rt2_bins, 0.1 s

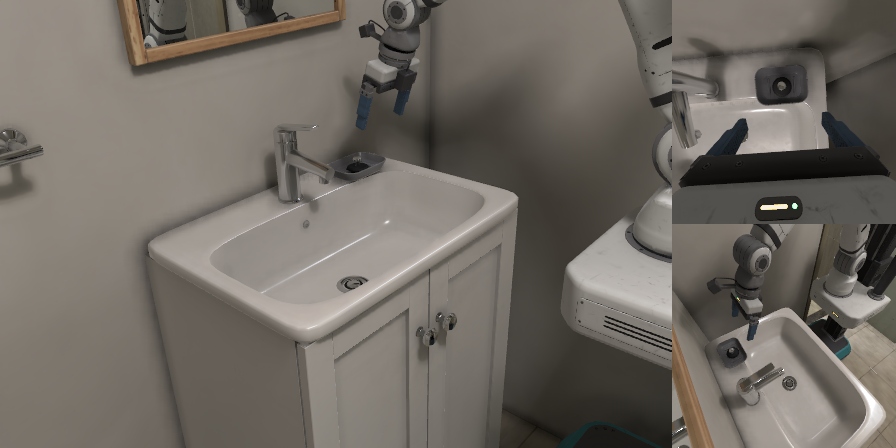R 635 60 280, 31 0 -95, 0 -100 0, 107. Camera -189 1015 660, 64 -63 -44, -72 -69 -5

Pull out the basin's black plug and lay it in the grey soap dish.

0 128 128 129 128 128 128 0
